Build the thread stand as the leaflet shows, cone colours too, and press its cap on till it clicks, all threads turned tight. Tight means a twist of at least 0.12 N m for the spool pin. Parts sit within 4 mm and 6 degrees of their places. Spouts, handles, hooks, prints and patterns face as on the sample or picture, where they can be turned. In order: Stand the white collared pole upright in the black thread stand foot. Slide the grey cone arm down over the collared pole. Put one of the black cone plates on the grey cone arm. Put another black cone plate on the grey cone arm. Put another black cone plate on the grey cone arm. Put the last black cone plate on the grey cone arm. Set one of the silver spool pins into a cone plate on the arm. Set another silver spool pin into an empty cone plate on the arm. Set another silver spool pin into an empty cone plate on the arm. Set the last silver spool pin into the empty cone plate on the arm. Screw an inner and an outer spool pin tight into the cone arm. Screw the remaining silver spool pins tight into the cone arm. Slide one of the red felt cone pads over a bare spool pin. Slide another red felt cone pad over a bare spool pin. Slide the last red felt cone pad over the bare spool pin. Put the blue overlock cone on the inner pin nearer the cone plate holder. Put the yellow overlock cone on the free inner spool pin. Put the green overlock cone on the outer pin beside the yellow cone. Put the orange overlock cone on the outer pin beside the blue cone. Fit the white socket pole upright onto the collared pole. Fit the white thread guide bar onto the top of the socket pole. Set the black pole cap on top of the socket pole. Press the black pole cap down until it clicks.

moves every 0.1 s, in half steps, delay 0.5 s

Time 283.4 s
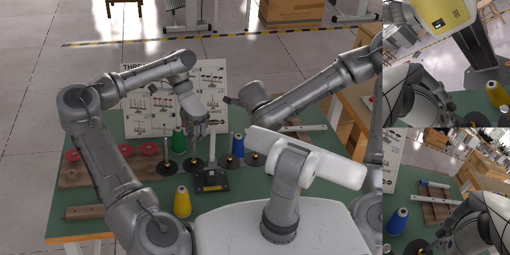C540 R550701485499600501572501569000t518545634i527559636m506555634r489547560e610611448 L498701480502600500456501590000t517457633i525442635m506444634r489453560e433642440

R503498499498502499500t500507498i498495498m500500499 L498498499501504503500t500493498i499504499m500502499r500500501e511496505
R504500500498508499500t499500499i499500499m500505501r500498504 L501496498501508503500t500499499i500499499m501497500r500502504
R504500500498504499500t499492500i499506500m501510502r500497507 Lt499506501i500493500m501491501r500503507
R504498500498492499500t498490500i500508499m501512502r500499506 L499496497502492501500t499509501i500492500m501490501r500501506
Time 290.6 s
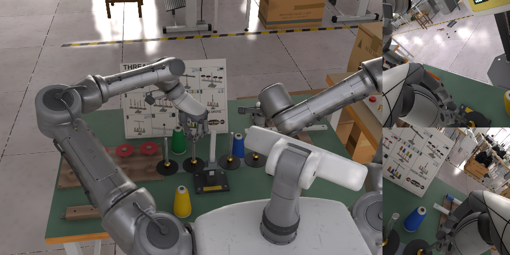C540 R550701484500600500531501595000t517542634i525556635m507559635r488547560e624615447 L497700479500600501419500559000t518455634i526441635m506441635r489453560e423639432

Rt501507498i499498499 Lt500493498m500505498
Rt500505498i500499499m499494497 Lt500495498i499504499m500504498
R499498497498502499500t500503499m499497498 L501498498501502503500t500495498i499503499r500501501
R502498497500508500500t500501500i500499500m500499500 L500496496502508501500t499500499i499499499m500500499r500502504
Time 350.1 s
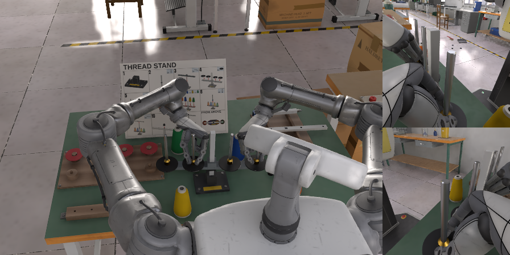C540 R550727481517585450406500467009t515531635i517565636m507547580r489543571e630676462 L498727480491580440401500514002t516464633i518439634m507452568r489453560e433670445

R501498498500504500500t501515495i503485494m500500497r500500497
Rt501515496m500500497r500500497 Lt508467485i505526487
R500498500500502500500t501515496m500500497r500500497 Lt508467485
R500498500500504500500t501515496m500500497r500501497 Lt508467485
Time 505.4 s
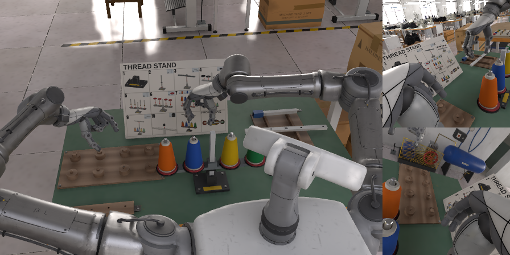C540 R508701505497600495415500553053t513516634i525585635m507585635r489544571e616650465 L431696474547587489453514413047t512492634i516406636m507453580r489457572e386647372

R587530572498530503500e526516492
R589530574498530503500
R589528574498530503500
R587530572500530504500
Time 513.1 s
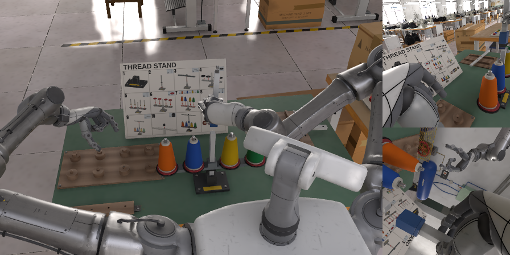C540 R514669479490521597400500490010t517539633i526565635m507565634r489546560e623627455 L431696474547587489453514413047t512492634i516406636m507453580r489457572e386647372

Rt501529487
Rt501529487
Rt501529486
Rt501529486
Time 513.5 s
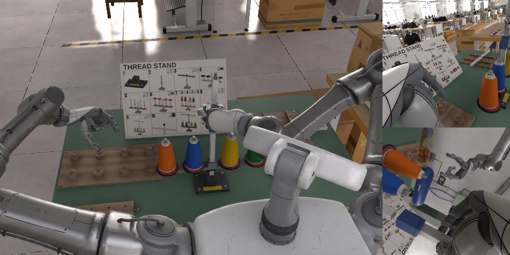C540 R513673478488520597401500488010t517539633i526565635m507565634r489546560e622630456 L430696474547587489453514413047t512492634i516406636m507453580r489457572e386647372

R503502499500498500500t500529486
R503506499501494498500t500529486
R504510500502494497500t500529487
R504512500t500529487
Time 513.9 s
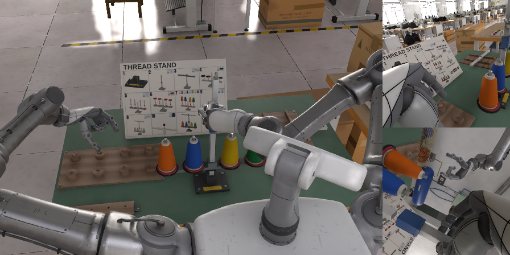C540 R513673478488520597401500488010t517539633i526565635m506565634r489546560e622630456 L431696474547587489453514413047t512492634i516406636m507453580r489457572e386647372

R503512499t500529487
R501510498t500529487
R501514498t500529487
R501522498t500529486
R503530499t500529486
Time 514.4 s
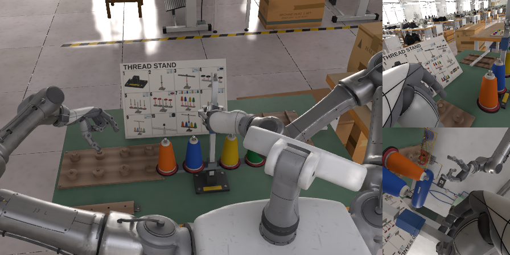C540 R514675478486519597401501485010t517539633i526565635m506565634r489546560e624632457 L431696474547587489453514413047t512492634i516406636m507453580r489457572e386647372

R503534499498502499500t500529486e490522513
R503534499t500529487e488520512
R501530498t500529487e491522511
R503522499t500529487e496518507
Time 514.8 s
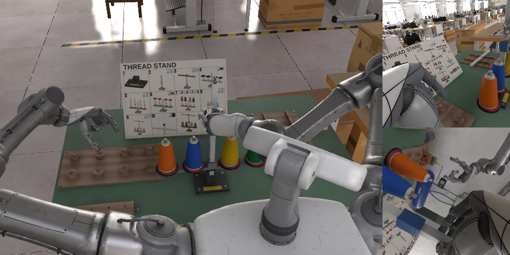C540 R513678478485519597401501485010t517539633i525565635m506565634r489546560e623635458 L431696474547587489453514413047t512492634i516406636m507453580r489457572e386647372

R503512499t499529487
Rt499529486
R503510499t499529486
Rt499530486
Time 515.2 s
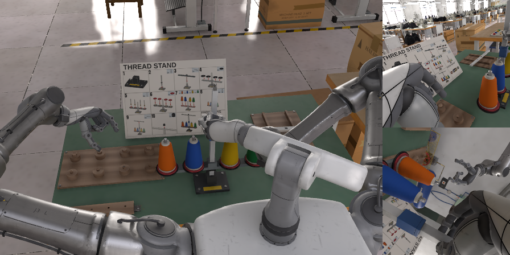C540 R513684479486519597401502486010t517539633i525565634m506565634r489546560e621639461 L431696474547587489453514413047t512492634i516406636m507453580r489457572e386647372

Rt499530486
Rt499530486i498485494
R503506499t499516494i499492497m500493497 L503484499498500499500
R501500498t500499500i499500500m500499500 L504458500498502496500
R502498497500500500500i500501500m500501500 L510430506495504485500
Ri500501500 L520410510486506473500
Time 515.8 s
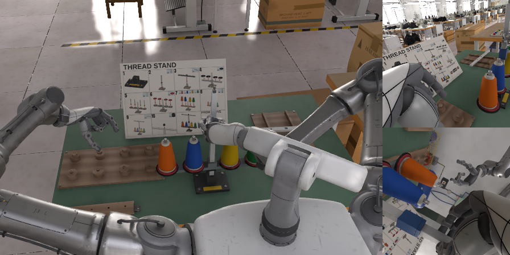C540 R513685478486519597401502486010t517539633i525565634m506564634r489546560e621640461 L431696474547587489453514413047t512492634i516406636m507453580r489457572e386647373

Rt500501500i500501500m500501500 L524404508484508469500
Rt500500499i500501500m500501500 L525414497486504477500e508488529
R508492486501498503500t499496500i500505500m500505500r500500501 L522430488490500486500
R521484466499494506500t498489500i500509500m500509500r500498505e520480487 L519446481492500490500
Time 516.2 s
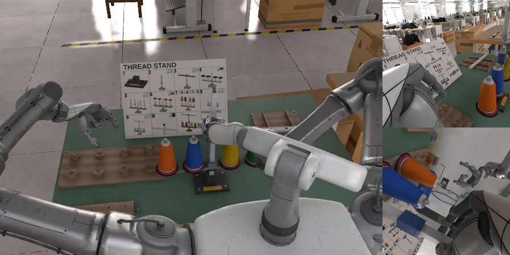C540 R513685478486519597401502486013t516536633i525566635m506565635r489546560e621640461 L432688474551585486452515413047t512492634i516406636m507453580r489457572e386646374

R537482467498490515500t498490501m501508500r500499506e546470475 L514466485495500492500
R553488486496482526500t499494501i500505501r500499506e599510462 L507484493
R573500515492482532500i500501501r500499506e641562451
R593514539488486535500r500499505e652586432
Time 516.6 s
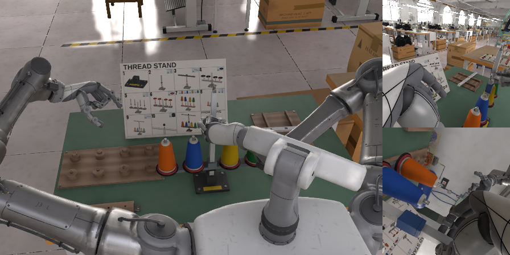C540 R514684478486519597401501485017t516535633i525568635m506568635r489546560e621640461 L437669474564573477452514413047t512492634i516406636m507453580r489457572e387644378

R601526553486496531500e633576425
R597534560480512521500m500500501e594550436 L502498497
R588536564474526512500e554520454
R577534562471538505500e525496475
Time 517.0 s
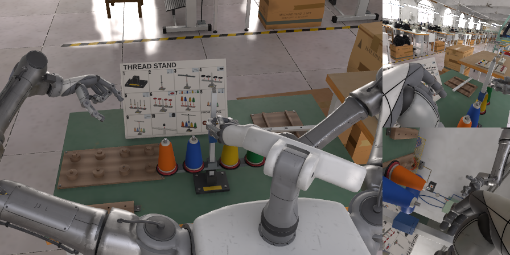C540 R523682474472519594405484475034t514526634i525576635m507576635r489544568e640642453 L438665472567570475453514413047t512492634i516406636m507453580r489457572e387643378

R572534559469544500500e504484490
R562532555468546499500
R557530552466546498500
R554530550466546498500
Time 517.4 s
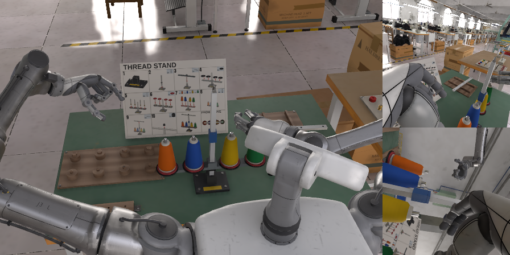C540 R544689487475528593408465485034t514526634i525576636m507576636r489544571e662653439 L439665472567570475453514413047t512492634i516406636m507453580r489457572e387643378

R549528549465544500500
R547528550464544501500e467468519
R544530551465544504500e466470521
R544530551465544507500e465478523
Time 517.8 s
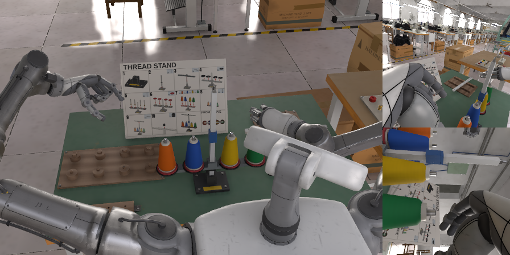C540 R559697499504550586409466524034t514526634i525576636m507576636r489544571e662649438 L438665472567570475453514413047t512492634i516406636m507453580r489457572e387643378

R543530552466544510500e470482522
R542530554468542513500e470488522
R541532556468540518500e474494519
R541536559469540523500e476502520
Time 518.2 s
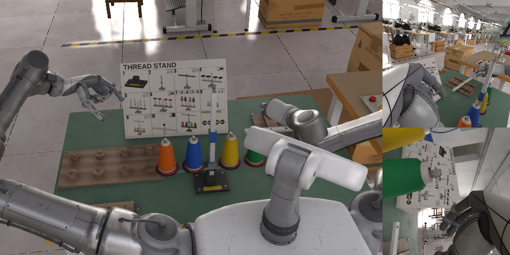C540 R570705510527571565423475559034t514526634i525576636m507576636r489544571e656643441 L438665472567570475453514413047t512492634i516406636m507453580r489457572e387644378

R541540563473540525500
R540542565475538529500
R537548565479536534500
R533556568482534536500 L502498497
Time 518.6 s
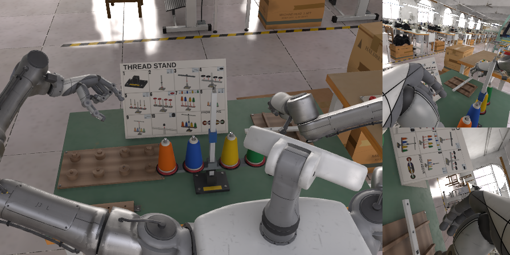C540 R579713521535587535448487584034t514526634i525576636m507576636r489544571e651641445 L438665472567570475453514413047t512492634i516406636m507453580r489457572e387643378

R529562560489528533500
R520566548495522527500
R513562529498514518500e491546515
R504552512501506510500e490534513
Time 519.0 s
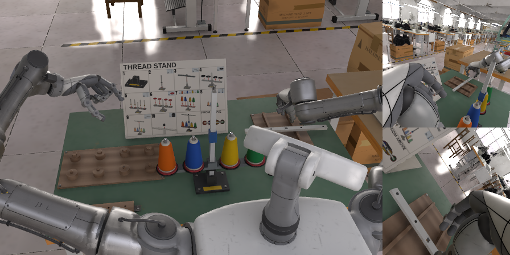C540 R587723534520598508476497597034t514526634i525576636m507576636r489544571e647645449 L438665472567570475453514413047t512492634i516406636m507453580r489457572e387643378

R502534501e492524509
Re497518505
R499502497
hold
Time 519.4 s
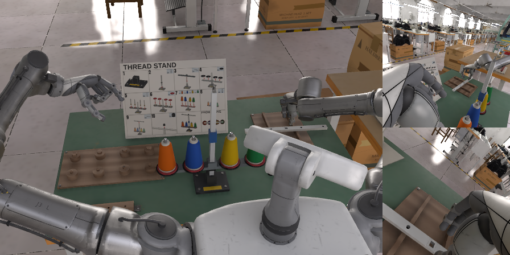C540 R591737544501600499493501600034t514526634i525576636m507576636r489544571e645655453 L438665472567570475453514413047t512492634i516406636m507453580r489457572e387643377

hold
hold
R500512500t500503500i500497500m500497500
R499526502t501508498i500495499m500495498
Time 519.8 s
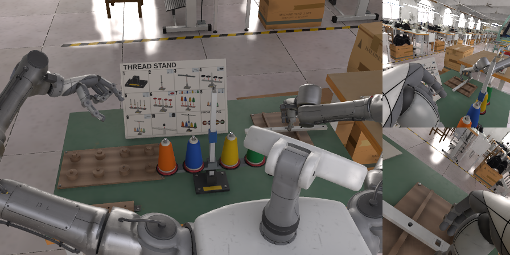C540 R591742545499600500494500600034t514526634i525576636m507576636r489544571e645658454 L438665472567570475453514413047t512492634i516406636m507453580r489457572e387643377

R499528502501498498500t500501500i500498500m500498500
R500520500t500503499i500498499m500498499
Rt501512497i499493498m500493498r500500498
R501500498t500499500i500499500m500499500r500499500
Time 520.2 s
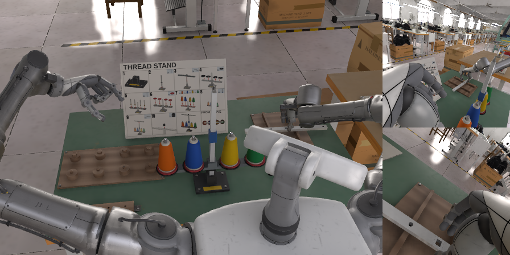C540 R591743545500600500494500600033t515526634i525575636m507575636r489544571e645659454 L438665472567570475453514413047t512492634i516406636m507453580r489457572e387643377

Rt500506499i500497500m500497499r500500499
Rt499493502i501505501m500505501r500500501
Rt499495502i501504501m500503501r500500501
Rt499494502
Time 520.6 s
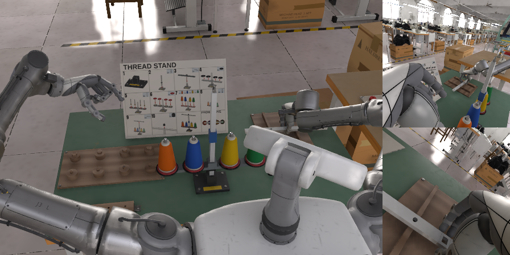C540 R590748545500600500493500600021t516533633i525570634m507570634r489544571e644662455 L438665472567570475453514413047t512492634i516406636m507453580r489457572e387643377

Rt500502500i500496500m500497500
Rt501507500i500494500m500495500
Ri500494500
Rt501505500i500495500m500496500
Rt500500499i500499500m500495500
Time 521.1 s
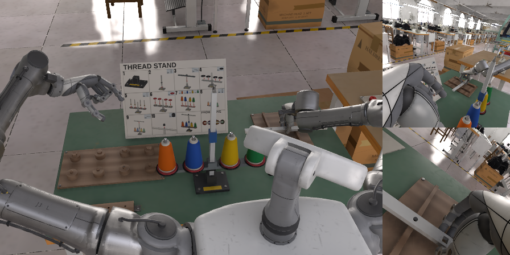C540 R590748545500600500493500600027t515529634i526573635m507572635r489543571e644662455 L438665472567570475453514413047t512492634i516406636m507453580r489457572e387643377

Rt500502499i499498499m500499500
Rt501513496i499494498m500496498r500500499
Rt503525492i498489496m499492496r500500497
Rt503530488i498486495m499488494
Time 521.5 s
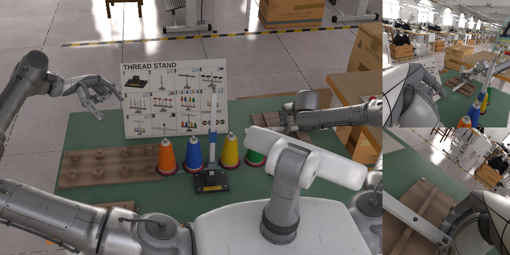C540 R590748545500600500493500600018t516534635i526568636m507568635r489543571e644662455 L438665472567570475453514413047t512492634i516406636m507453580r489457572e387643377

Rt503528489r500500497
R501486498t503527489i498485495r500500497
R499464497t503527490r500500497
R488436488t503527489r500500497e498460496
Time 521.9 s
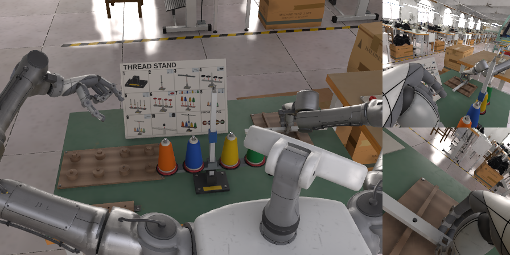C540 R590748545500600500493500600015t516535634i526566635m507566635r489543571e644662455 L438665472567570475453514413047t512492634i516406636m507453580r489457572e387643377

R472414473t503527489r500501497e497446493
R454402460t503527489r500501497e496442491
R444402449t503527489r500501497e494444491
R436406444t502527489r500501498e488446493
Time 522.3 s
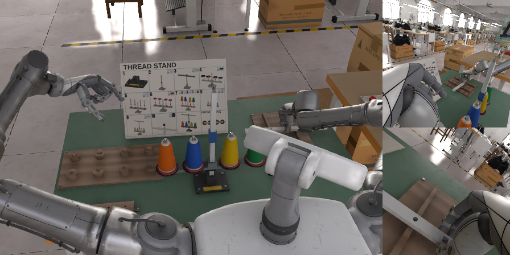C540 R590746545500600500493500600014t516536634i526566635m506566635r489543566e645661454 L438665472567570475453514413047t512492634i516406636m507453580r489457572e387643377

R434410443498498499500t502527489e483444494
R432412442t502527489r500502499
R432410442499498502500t502527489
R434412440499498502500t502527489
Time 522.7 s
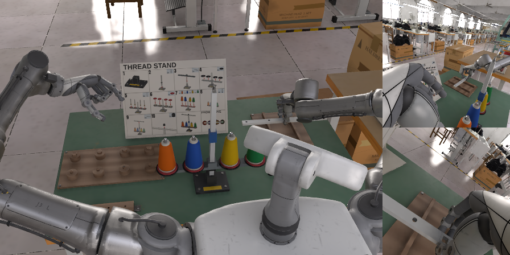C540 R583728539500600501493499600014t516536634i527566635m506566635r489544563e645648452 L438665472567570475453514413047t512492634i516406636m507453580r489457572e387643377

R434412440t502527489e467446496
R432412439498498499500t502527489e460442496
R431412441t502527489e458446495
R431412441t502527489e455448496
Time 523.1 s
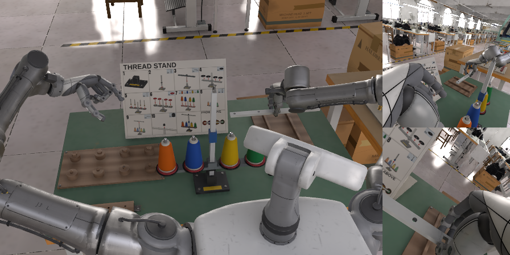C540 R569709527500600501492499600014t516536634i527566635m506566635r489546561e642637450 L438665472567570475453514413047t512492634i516406636m507453580r489457572e387643377

R432412439t502527489e453446492
R434412440500498500500t502527489e450446490
R434412440t502527489e448448489
R432412442t502527489e445450487
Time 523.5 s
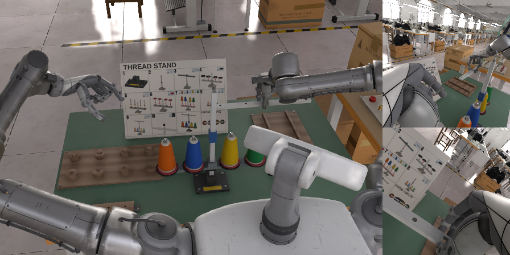C540 R554691515500600501490499600014t516536634i527566635m506566635r489547560e636625448 L438665472567570475453514413047t512492634i516406636m507453580r489457572e387643377

R432412442t502527489e441450485
R435416441497498501500t502527489e442454483
R439422443t502527489e443456481
R444434449500498500500t502527489
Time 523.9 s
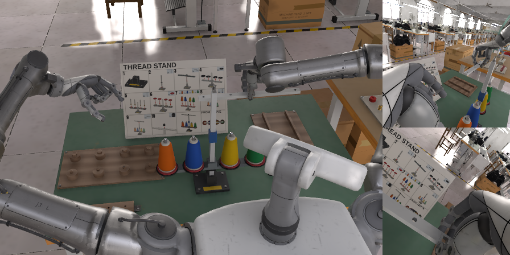C540 R539673502500600501490499599014t516536634i527566635m506566635r489547560e626614445 L438665472567570475453514413047t512492634i516406636m507453580r489457572e387643377

R450448455t502527489
R459470463t502527489
R474498474t502527489
R488510485t502527489
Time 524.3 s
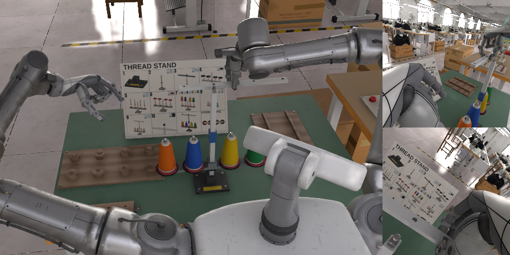C540 R525655490500600500489500599014t516536634i527566635m506566635r489547560e614603441 L438665472567570475453514413047t512492634i516406636m507453580r489457572e387643377

R497508493t502527489
Rt502527489i496485494
R502498497t502527489
Rt502527489
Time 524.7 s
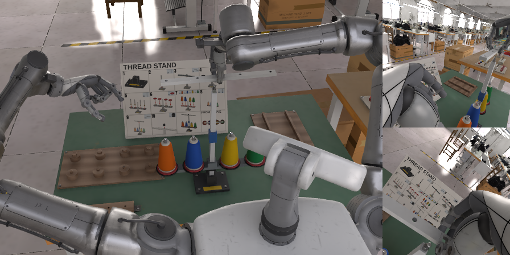C540 R514646481500600500488500599014t516536634i527566635m506566635r489547560e606599439 L438665472567570475453514413047t512492634i516406636m507453580r489457572e387643378

Rt502527489
Rt502527490
Rt501527490
Rt501527490
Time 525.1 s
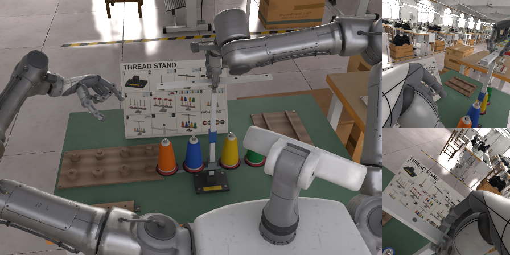C540 R513648480500600500488500599014t516536634i525566635m506566635r489547560e606599439 L438665472567570475453514413047t512492634i516406636m507453580r489457572e387643378

R506496499t501527489
Rt501527489
R504498498t501527489
Rt501527490
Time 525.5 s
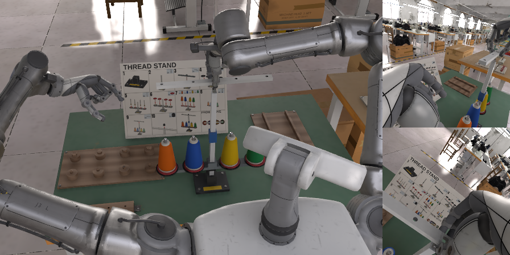C540 R513648480500600500488500599014t516536634i525566635m506566635r489547560e606599439 L438665472567570475453514413047t512492634i516406636m507453580r489457572e387643378

Rt501527490
Rt501527489
R501500498501500503500t500527489
R501504498t500527489
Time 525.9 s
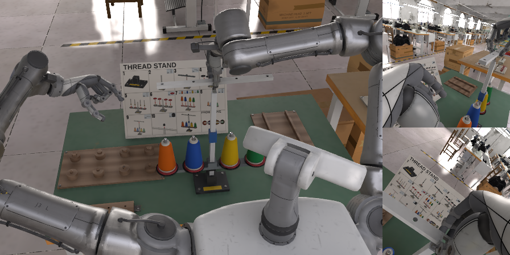C540 R513648480500600500488500599014t516536634i525566635m506566635r489547560e606599439 L438665472567570475453514413047t512492634i516406636m507453580r489457572e387643378

R501506498501500503500t500527490i499485495
R502508497t500527490
R502510497t500527489
R501510498t500527489
R501508498t500527489
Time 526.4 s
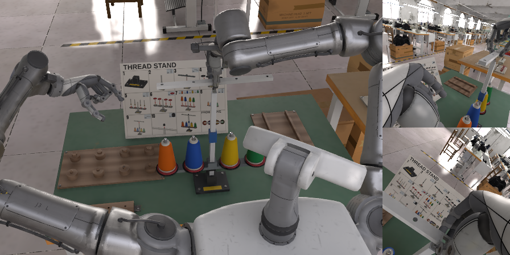C540 R513649480499600500488500599014t516536634i525566635m506566635r489547560e606599440 L438665472567570475453514413047t512492634i516406636m507453580r489457572e387643378

R504508498t500527489
R504510498t500527489
R504510498t500527489
R504512498500498500500t500527489
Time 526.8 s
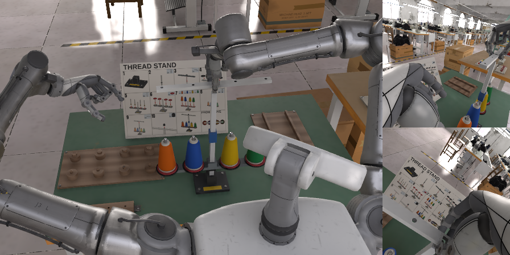C540 R513652480498600500488499599014t516536634i526566636m506566635r489547560e606600440 L438665472567570475453514413047t512492634i516406636m507453580r489457572e387643378

R504514498499496502500t500527489
R504508498t500527489
R504502498t500527489
Rt500527489
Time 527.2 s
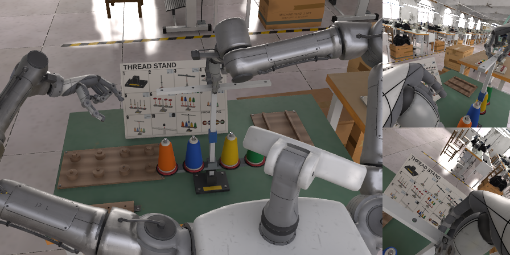C540 R513654480498600500488499599014t516536634i526566636m506566635r489547560e607601441 L438665472567570475453514413047t512492634i516406636m507453580r489457572e387643378

Rt499527490
Rt499527490
Rt499527490
R503498499t499527489
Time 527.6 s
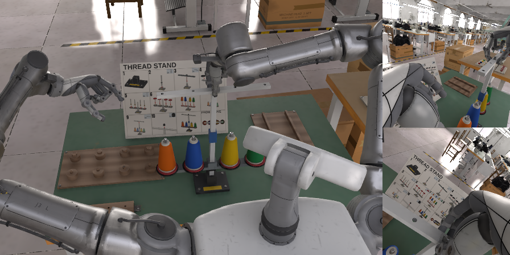C540 R513656480498600500487500599014t516536634i526566636m506566635r489547560e608602442 L438665472567570475453514413047t512492634i516406636m507453580r489457572e387643378

Rt499527489
R502498497t499527489
Rt499527490
R504496498t499527490
Rt499527489
Rt499527489
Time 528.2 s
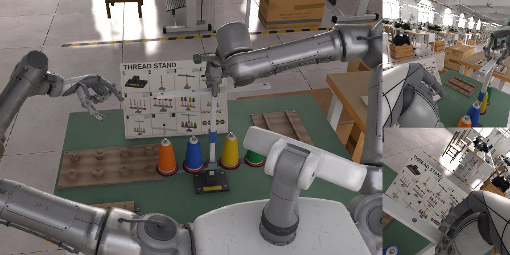C540 R513656480498600500487500599014t516536634i526566636m506566635r489547560e608602442 L438665472567570475453514413047t512492634i516406636m507453580r489457572e387643378

Rt499527489
Rt499526490i497486495m500489495
R501498498t499513496i498493498m500495498
Rt500499500i501500500m499500500
Ri501500500m499500500
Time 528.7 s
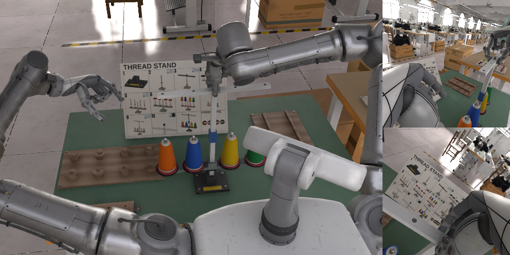C540 R513656480498600500487500599014t516536634i526566636m506566635r489547560e608602442 L438665472567570475453514413047t512492634i516406636m507453580r489457572e387643378

Ri500501500m500501500
Rt500500499
Rt500499500i500502500m500502500
Rt499495500i500506500m500505500r500499501
Rt499492500i500508500m500509500r500498505
Ri499507500r500499506
Rm500504500r500499506
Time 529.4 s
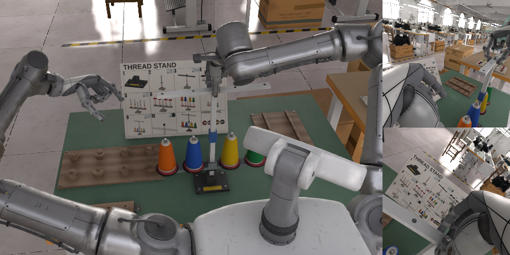C540 R513656480498600500487500599019t516533634i526568636m506568635r489547560e608602442 L438665472567570475453514413047t512492634i516406636m507453580r489457572e387643378

Rr500499505
Rr500499504
R504484498r500499503
R504460498
R520444510500498500500
